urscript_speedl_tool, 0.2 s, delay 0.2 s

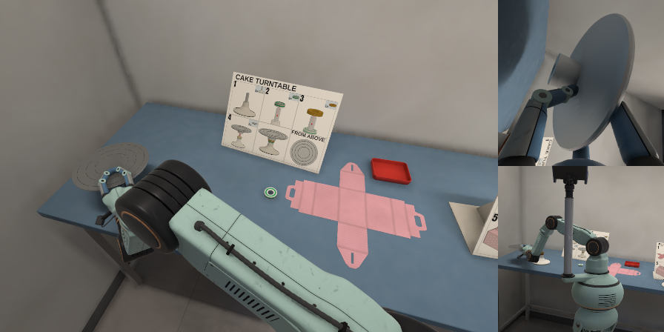R -411 556 495, -50 -12 86, 6 -99 -10, 0, tips 0 -13 146, 5 3 145, -5 3 145. Base. Head -20 47. Camera 708, 0 73 69, 100 0 0

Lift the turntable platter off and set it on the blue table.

speedl(in_tool([0.101, -0.117, 0.041, 0.19, 0.01, -0.01]), a=5)
rq_move(189)
set_thumb([0.000, 0.000, 0.000])
set_index([0.000, 0.000, 0.000])
set_middle([0.000, 0.000, 0.000])
set_base([0.000, 0.000, 0.00])
set_head([0.00, 0.00])
